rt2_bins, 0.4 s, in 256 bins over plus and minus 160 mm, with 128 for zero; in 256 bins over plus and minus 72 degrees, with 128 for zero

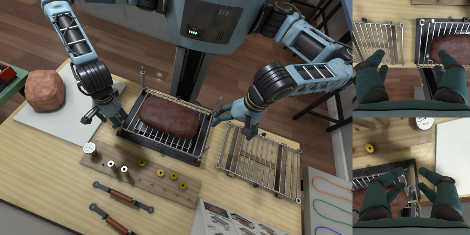R 462 -280 166, 0 1 -100, -37 -93 -1, 28, tips 19 -22 131, 19 22 131, -19 23 131, -19 -23 131. L 452 131 253, 1 -1 -100, -20 -98 1, 105, tips 18 61 131, 19 -61 131, -19 -61 131, -19 61 131. Base. Camera 741 -85 744, -50 5 -87, -13 98 13

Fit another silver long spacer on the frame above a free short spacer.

0 146 133 127 129 132 160 190 128 128 128 128 128 128 128 128 128 128 128 128 129 186 129 128 128 128 15 128 128 128 128 128 128 128 128 128 128 128 128 128 128 128
